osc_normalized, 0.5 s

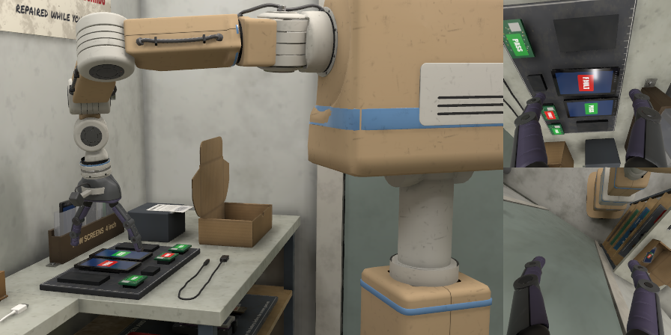R 334 -236 476, 0 0 -100, 0 100 0, 126, tips 0 -74 146, 0 74 147. L 277 575 68, 14 -9 -99, 55 83 0, 126, tips 0 75 146, 0 -74 147. Base. Camera -994 628 398, 95 -27 -14, -28 -96 0

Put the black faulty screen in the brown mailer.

[0.002, 0.001, 0.000, 0.000, 0.000, 0.000, -1.00, 0.000, 0.000, 0.000, 0.000, 0.000, 0.000, 0.000, -0.003, -0.218, -0.005, -0.009, 0.000, -1.00, 0.000, 0.000, 0.000, 0.000, 0.000, 0.000, 0.000, 0.000, 0.000]
